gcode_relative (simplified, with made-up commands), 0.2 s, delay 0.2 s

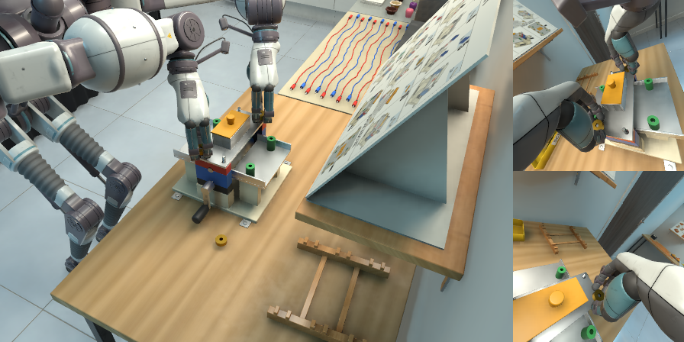R 667 -93 974, 1 1 -100, 56 -83 0, 20, tips 20 40 152, 35 80 155, 8 80 153. L 727 93 975, -1 0 -100, -57 82 1, 20, tips 21 -40 152, 33 -79 154, 7 -81 153. Base. Camera 1121 -715 1607, -32 65 -68, 89 45 1

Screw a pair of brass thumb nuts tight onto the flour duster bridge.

T1 G91 G1 X0.4 Y-0.5 Z0.1 A0.3 B0.0 C19.7 S26.1
T2 G91 G1 X0.0 Y0.0 Z0.0 A0.0 B-0.3 C18.4 S20.8
